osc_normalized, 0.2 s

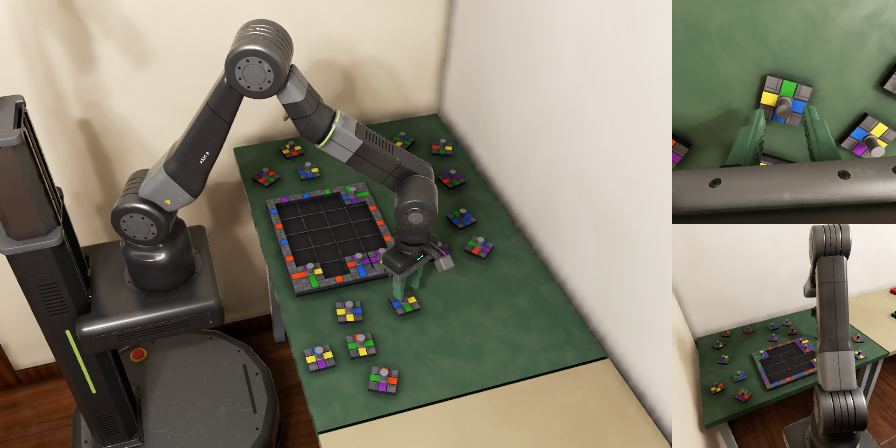R 530 -256 57, 0 0 -100, -90 -44 0, 34. Base. Camera 143 -1078 1079, 20 70 -69, 96 -28 0

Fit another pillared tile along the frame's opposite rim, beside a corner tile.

[0.000, 0.001, -0.086, -0.003, -0.012, 0.000, 0.49, 0.000, 0.000, 0.000]
